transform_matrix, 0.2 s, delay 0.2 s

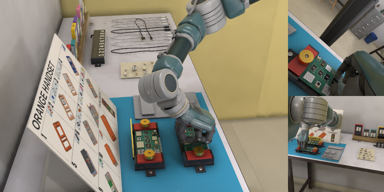R 442 65 23, 0 2 -100, -100 -8 0, 2, tips 18 33 106, 18 57 108, 7 43 70, -10 41 63, -21 39 56. Base. Camera 631 740 616, -7 -84 -54, -100 9 -2
matrix: 0.083 -0.997 -0.003 0.442 -0.996 -0.083 0.021 0.065 -0.022 0.002 -1.000 0.023; gripper: 0.002; thumb: 0.018 0.033 0.106; index: 0.018 0.057 0.108; middle: 0.007 0.043 0.070; ring: -0.010 0.041 0.063; little: -0.021 0.039 0.056
base: 0.000 0.000 0.000

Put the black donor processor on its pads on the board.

matrix: 0.079 -0.997 -0.003 0.443 -0.997 -0.079 0.022 0.065 -0.022 0.001 -1.000 0.020; gripper: 0.000; thumb: 0.018 0.035 0.106; index: 0.019 0.056 0.108; ring: -0.010 0.041 0.062; little: -0.021 0.039 0.057
